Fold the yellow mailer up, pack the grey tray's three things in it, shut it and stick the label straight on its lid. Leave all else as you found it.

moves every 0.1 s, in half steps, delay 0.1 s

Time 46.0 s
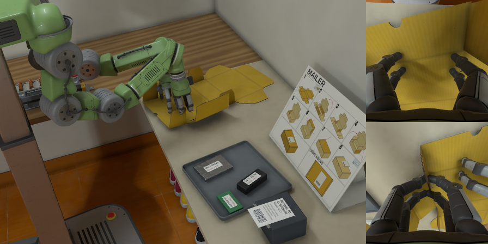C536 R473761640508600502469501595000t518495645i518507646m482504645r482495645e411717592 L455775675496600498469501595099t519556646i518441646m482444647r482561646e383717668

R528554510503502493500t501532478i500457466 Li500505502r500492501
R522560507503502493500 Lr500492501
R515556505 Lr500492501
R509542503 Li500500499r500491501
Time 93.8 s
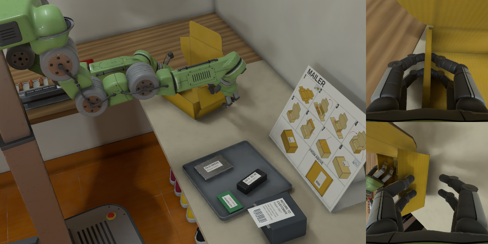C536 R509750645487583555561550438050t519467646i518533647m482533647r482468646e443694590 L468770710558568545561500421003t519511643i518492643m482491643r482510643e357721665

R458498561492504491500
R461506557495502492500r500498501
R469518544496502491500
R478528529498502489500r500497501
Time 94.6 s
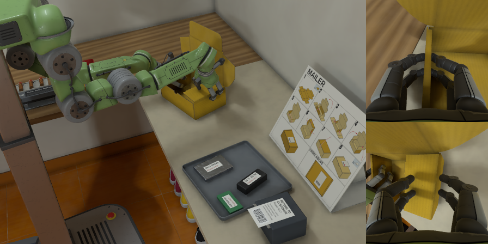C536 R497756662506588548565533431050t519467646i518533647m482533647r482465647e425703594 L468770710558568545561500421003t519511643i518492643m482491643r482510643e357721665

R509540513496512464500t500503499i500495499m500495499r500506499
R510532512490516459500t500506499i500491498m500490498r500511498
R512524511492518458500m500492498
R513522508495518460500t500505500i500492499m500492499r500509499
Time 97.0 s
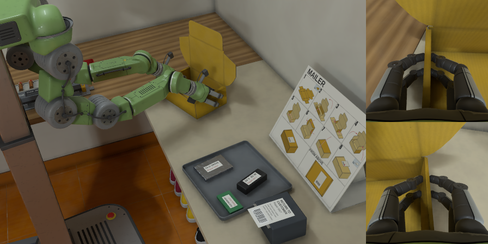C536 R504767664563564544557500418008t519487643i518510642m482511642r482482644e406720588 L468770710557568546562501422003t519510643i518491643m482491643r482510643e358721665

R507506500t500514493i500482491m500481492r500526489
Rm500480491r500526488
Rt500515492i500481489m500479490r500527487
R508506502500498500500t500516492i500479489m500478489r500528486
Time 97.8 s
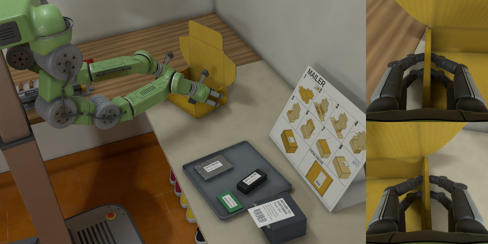C536 R505767664562564545559499420006t518488642i518509642m482510641r482483643e406720588 L468770710557568546562501422003t519510643i518491643m482491643r482510643e358721665

R510532501t500517491m500480491r500528486
R512540500t500515493i500479488m500479490r500528486
R512548500499500503500
R511554498
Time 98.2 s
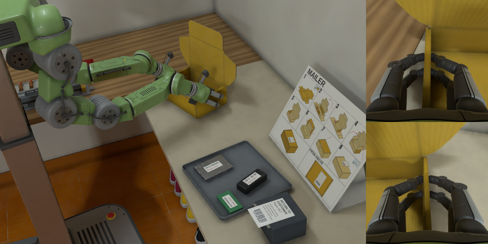C536 R505767664563563545559499419004t518488642i518508641m482509640r482486642e407721589 L468770710557568546563501422003t519510643i518491643m482491643r482510643e358721666

R512560497
hold
R511558498
hold
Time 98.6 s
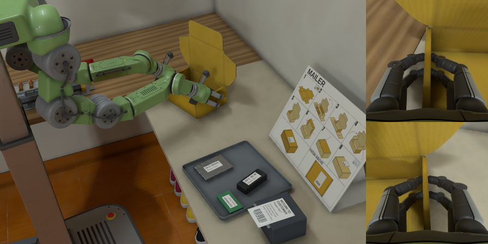C536 R505768664563564545559499419003t518488642i518507640m482508639r482489642e408720589 L468770710557568546563501422003t519510643i518491643m482491643r482510643e359721666

hold
R512560497500502500500t500509496i500487495m500487495r500517492
R514562496499504498500t500505498i500492498m500491498r500512495
R514568496t500503500i500496500m500495500r500509497
R516572495t500502500i500498500m500497500r500506498
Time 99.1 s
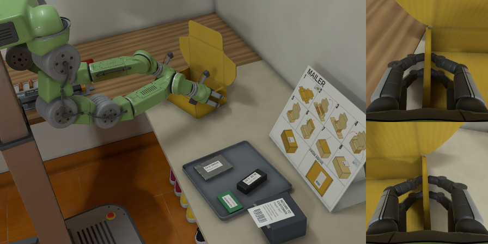C536 R506768664563564544558498419004t518488642i518507640m482508640r482488642e408720589 L468770710557568546563501422003t519511643i518491643m482491643r482510643e359721666

R516572495t500501500i500499500m500499500r500505499
R508508502500500500500t500501500i500500501m500500501r500503499 L508506502498500501500
Rt500501500
Rt500506500i500495499m500494499r500509498 L507506503502502496500
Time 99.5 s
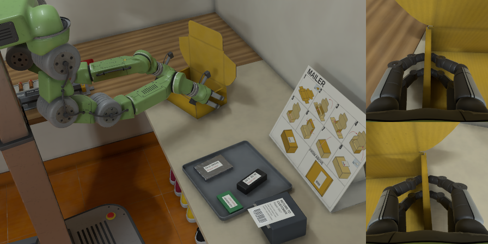C536 R505770664561568541558497418007t519486643i518509642m482509642r482487643e409720591 L468770710555570546563501423003t519510643i518491643m482491643r482510643e360721666

Ri500492497m500491497
R496504498t500506499i500491497
Ri500492497r500507498 Lt500483491i500525486m500525485r500474485
Rt500502499i500496499m500496499r500503499 Lt500492497i500512495m500512495r500488495
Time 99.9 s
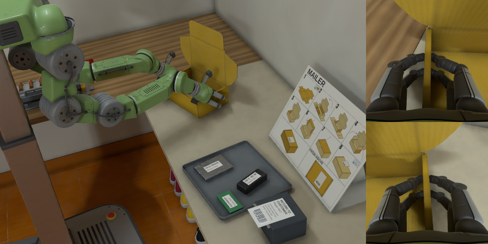C536 R507770665561567542558498419006t519488644i518509643m482510643r482488643e409720590 L469770711556569546563500422003t519510643i518491643m482491643r482510643e359721666

Rt500499500i500501500m500501500r500499500 Lt500501500i500501500m500500501r500499500
Rt500498500 Li500499500m500499500r500501500
Rt500498500i500502500m500502500r500498500 Lt500502500i500499500m500499500r500501500
Rt500498500i500502500m500502500r500498500 Li500499499m500498499r500501499
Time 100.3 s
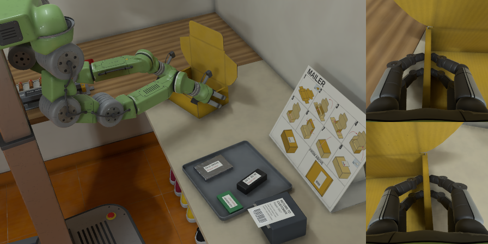C536 R507769665562566542558498419009t518486644i518511643m482511643r482487643e409720590 L469770711556569546563500422008t519513644i518489643m482489644r482512644e359721666

Rt500496500i500504500m500504500r500496500 Lt500503500i500497500m500497500r500503500
R496508498502500499500t500493501i500509502m500509502r500492502 Lt500509501i500489501m500489501r500511501
Rt500493501i500510502m500510502r500492502 Lt500509502i500487503m500489502r500511502
Rt500494501i500509502m500509502r500493502 Lt500508502i500490503m500491502r500509502
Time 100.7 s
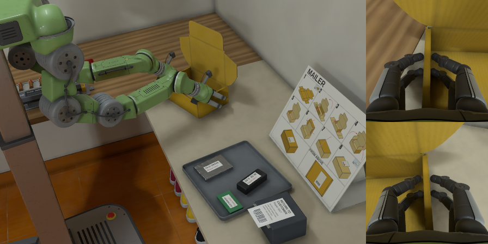C536 R507770665561567542558498419020t518480645i518516644m482517644r482482644e409720590 L469770710556569545563500422019t519518644i518483644m482483644r482518644e359721666

R499506498t500496502i500506502r500495502 Lm500495502
R499504498t500498501i500504501m500504501 L497502502t500503501i500498501m500497501r500502501
R499498498t500499501 L497498502
R499492498 L497490502
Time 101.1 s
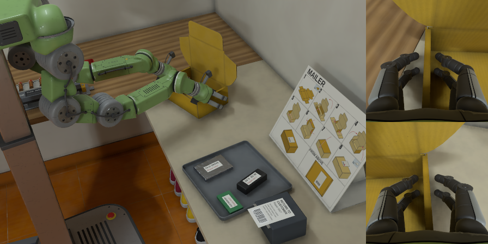C536 R507769665561567542558498419033t519476647i518524646m482524646r482476647e409720590 L469770710556569545563500422033t519524646i518476646m482476646r482524646e359721666

R499484498 L496482501r500501500
R499484498 L497484499
R496490498
hold
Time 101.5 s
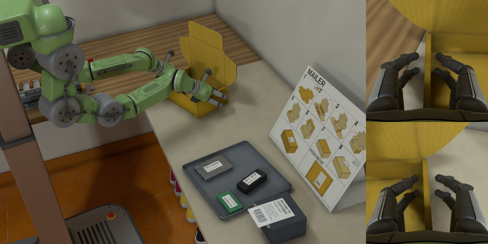C536 R507767665562566543558498419033t519475647i518524646m482525646r482475647e408719589 L469768711556569546563501422033t519525646i518476647m482475646r482525646e358720665

L498498501
hold
R502488503501496502500 L507484503502500499500
R504470507502492503500t500499500i500501500m500501500r500499500 L514464507502502496500
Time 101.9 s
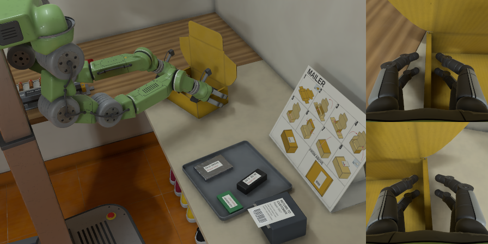C536 R507766665561566544559499419033t519475647i518524646m482525646r482475647e408719589 L469767711556568546563501422033t519525646i518476647m482475646r482525646e358720666

R501452502497492507500t500493500i500507500m500507500r500493500 L509446503500502500500
R491440494492496513500t500488500i500512500m500512500r500488500 L497436495493502507500t500499500i500501500
R486430475487494516500t500484500i500517500m500516500r500483500 L483430492490510518500t500495500i500504500m500504500r500496500
R488426455482488516500t500482500i500518500m500518500r500482500 L471428495490520528500
